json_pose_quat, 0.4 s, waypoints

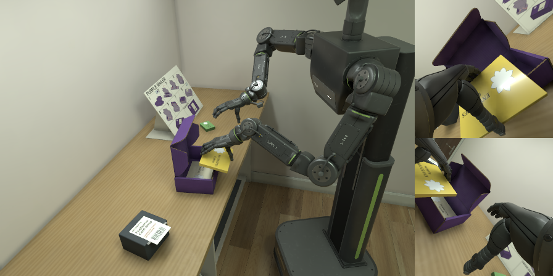R 457 -227 961, 41 7 -91, 90 16 42, 81, tips 13 -23 96, 17 101 96, 3 102 98, -11 102 95, -24 99 77. L 532 -6 923, 26 -3 -96, -92 30 -26, 81, tips 14 23 97, 19 -99 98, 4 -99 100, -10 -99 98, -24 -92 83. Base. Camera 616 988 1629, -4 -85 -53, -99 9 -7
{"right": {"position": [0.457, -0.227, 0.961], "rotation": [0.138, 0.628, 0.749, 0.162], "gripper": 0.081, "thumb": [0.013, -0.023, 0.096], "index": [0.017, 0.101, 0.096], "middle": [0.003, 0.102, 0.098], "ring": [-0.011, 0.102, 0.095], "little": [-0.024, 0.099, 0.077]}, "left": {"position": [0.532, -0.006, 0.923], "rotation": [0.098, -0.587, 0.799, -0.089], "gripper": 0.081, "thumb": [0.014, 0.023, 0.097], "index": [0.019, -0.099, 0.098], "middle": [0.004, -0.099, 0.100], "ring": [-0.010, -0.099, 0.098], "little": [-0.024, -0.092, 0.083]}, "base": [0.000, 0.000, 0.000]}

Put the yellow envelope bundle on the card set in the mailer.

{"right": {"position": [0.457, -0.227, 0.960], "thumb": [0.013, -0.024, 0.096], "index": [0.017, 0.102, 0.097], "middle": [0.003, 0.101, 0.098], "little": [-0.024, 0.098, 0.077]}, "left": {"position": [0.581, -0.045, 0.907], "rotation": [0.039, -0.605, 0.794, -0.050], "thumb": [0.009, 0.015, 0.100], "index": [0.019, -0.085, 0.103], "middle": [0.004, -0.091, 0.102], "ring": [-0.010, -0.090, 0.101]}}
